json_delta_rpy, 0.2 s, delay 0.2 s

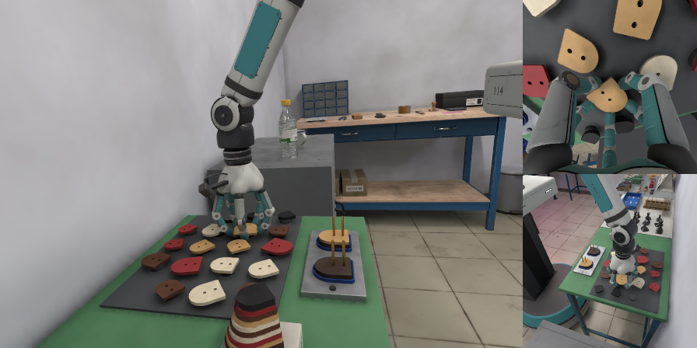R 611 -107 17, 0 0 -100, 17 -99 0, 51, tips 0 -34 147, 32 -10 146, 19 27 146, -19 26 146, -32 -10 146. Base. Camera 417 496 303, 23 -94 -26, -97 -21 -9

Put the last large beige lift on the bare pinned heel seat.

{"arm": {"position": {"x": -8.1, "y": 5.7, "z": 37.0}, "rotation": {"roll": 0.0, "pitch": 0.1, "yaw": 3.0}, "grip": 0.22}}
